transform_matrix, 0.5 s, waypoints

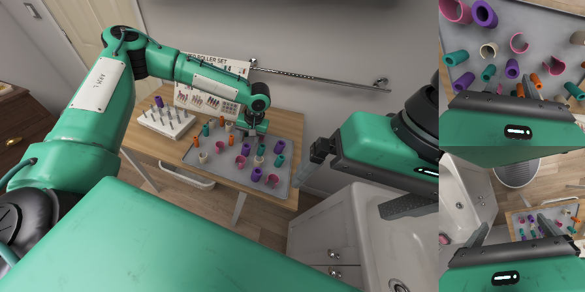R 269 -105 347, 0 1 -100, 0 100 1, 110. L 542 71 96, 1 0 -100, 0 100 0, 48. Camera 126 29 559, 58 24 -77, 38 -92 0
right matrix: -1.000 0.001 0.004 0.269 0.001 1.000 0.009 -0.105 -0.004 0.009 -1.000 0.347; gripper: 0.110
left matrix: -1.000 -0.002 0.006 0.542 -0.002 1.000 0.001 0.071 -0.006 0.001 -1.000 0.096; gripper: 0.048

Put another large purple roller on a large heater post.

right matrix: -1.000 0.001 0.004 0.269 0.001 1.000 0.008 -0.105 -0.004 0.008 -1.000 0.347
left matrix: -1.000 -0.002 0.006 0.544 -0.002 1.000 0.000 0.073 -0.006 0.000 -1.000 0.053
